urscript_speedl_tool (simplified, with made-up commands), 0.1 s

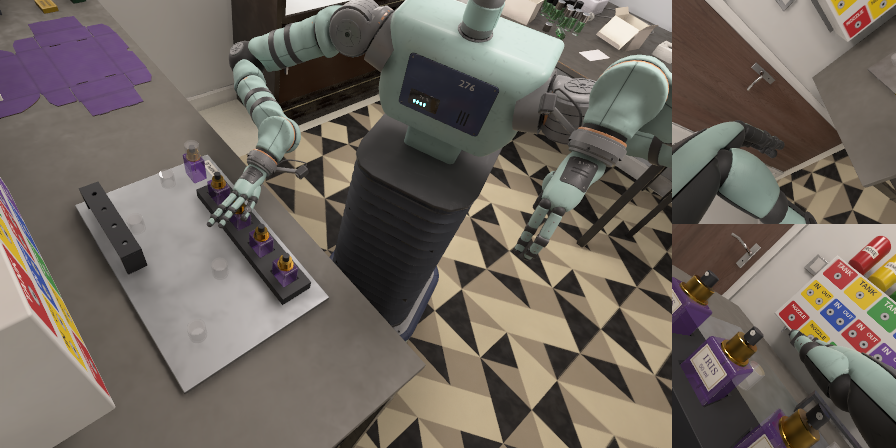R -108 710 564, -23 88 -42, -42 -47 -77, 25, tips 46 87 63, 22 120 81, 4 129 86. L 338 428 374, 0 100 0, 50 0 87, 81, tips 13 10 103, 18 -89 104, 3 -90 105. Base. Camera 784, 11 77 63, 99 -14 0

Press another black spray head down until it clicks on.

right: speedl(in_tool([-0.018, -0.006, 0.007, -0.01, 0.04, -0.02]), a=5)
right: rq_move(174)
right: set_thumb([0.000, 0.000, 0.000])
right: set_index([0.000, 0.000, 0.000])
right: set_middle([0.000, 0.000, 0.000])
left: speedl(in_tool([0.000, 0.000, 0.000, 0.00, 0.00, 0.00]), a=5)
left: rq_move(0)
left: set_thumb([0.000, 0.000, 0.000])
left: set_index([0.000, 0.000, 0.000])
left: set_middle([0.000, 0.000, 0.000])
set_base([0.000, 0.000, 0.00])
